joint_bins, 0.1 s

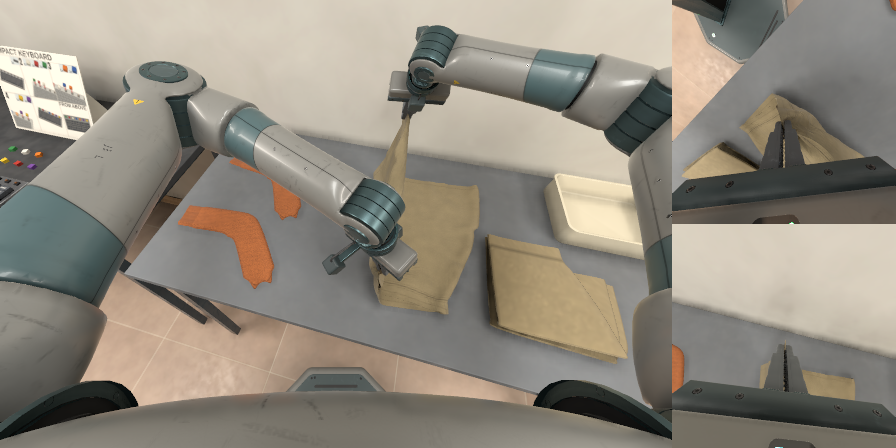R joints 90 33 -91 92 -125 76 -108, 803 -199 1057, 58 -8 -81, -15 -99 0, 3. L joints 88 5 -103 128 65 -75 -100, 386 -108 951, 15 -23 -96, 74 68 -4, 4. Torso joints 765. Base. Head 0 54. Camera 130 -1 1479, 58 0 -82, 0 -100 0

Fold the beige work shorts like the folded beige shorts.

126 132 127 130 126 125 127 10 127 124 126 126 125 129 124 13 128 128 128 128 128 128
